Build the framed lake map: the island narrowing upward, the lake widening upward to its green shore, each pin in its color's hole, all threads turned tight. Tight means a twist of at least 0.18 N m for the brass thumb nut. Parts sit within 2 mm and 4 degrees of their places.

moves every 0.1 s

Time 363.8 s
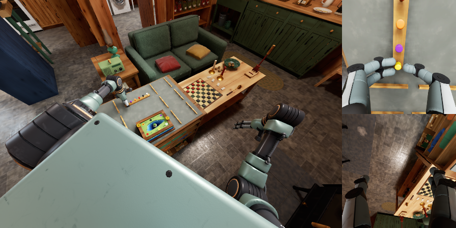C558 R603646307508599513415500552126t500425646i512574647m488574647e560621238 L408683381501600499557499418013t500516629i512486630m488485630e402600305 E532558

L500501499
hold
hold
Lt500494500i500505500m500505500
hold
hold
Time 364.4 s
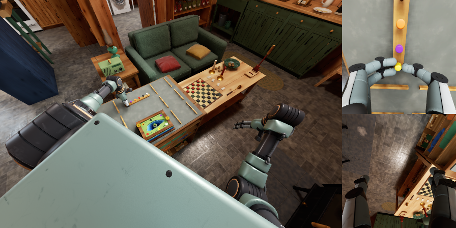C558 R603646307508599513415500552126t500425646i512574647m488574647e560621238 L408683381501600500557499418007t500512629i512489630m488488631e402600305 E532558

Lt500496500i500505500m500505500
Lt500502500i500500501m500505500
Lt500500499i500501499m500501499
Lt500498497i500501498m500501498
Lt500498499i500501499m500499499
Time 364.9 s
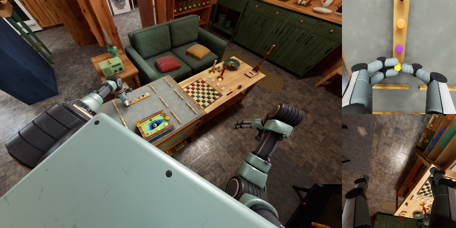C558 R603646307508599513415500552126t500425646i512574647m488574647e560621238 L408683381501600500557499418003t500511629i512491630m488491630e402600305 E532558

Lt500498499i500502499m500501499
Li500502500
hold
hold
L500492499t500498499
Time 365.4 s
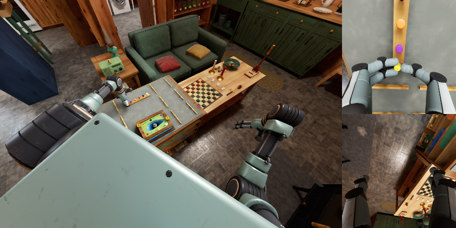C558 R603646307508599513415500552126t500425646i512574647m488574647e560621238 L408683381501600500557499418003t500511629i512491630m488491630e402600305 E532558

L500483499
L500470499
L502462497
L514465487500502500500
L528475475500504500500i500502499
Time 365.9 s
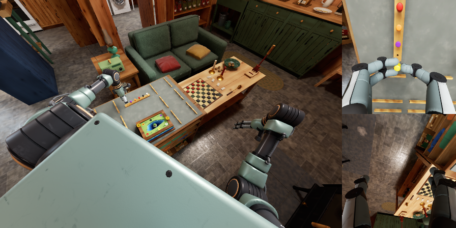C559 R603646307508599513415500552126t500425646i512574647m488574647e560621238 L410670379500600500556500417003t500511629i512491631m488491630e393592303 E532558

L538487466500507500500t500498499
L543494463500510500500
L544498463500511500500t500497499m500502499
L544499463500510500500
L544498463499510499500
